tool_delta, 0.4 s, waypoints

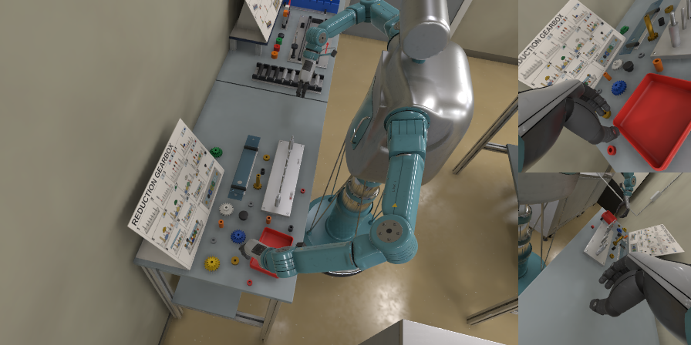R 243 1041 1138, 0 100 0, -40 0 -92, 34, tips 15 22 124, 21 72 126, 4 71 125. L 46 1101 416, 0 100 2, 78 1 -62, 34, tips 15 -22 124, 21 -71 125, 4 -71 125. Base. Camera 1180, 4 82 56, 100 -5 0

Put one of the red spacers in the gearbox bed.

R501500500500500501501t500500500i500500500m500500500 L444522537498498499500t500500500i500500500 B500500500
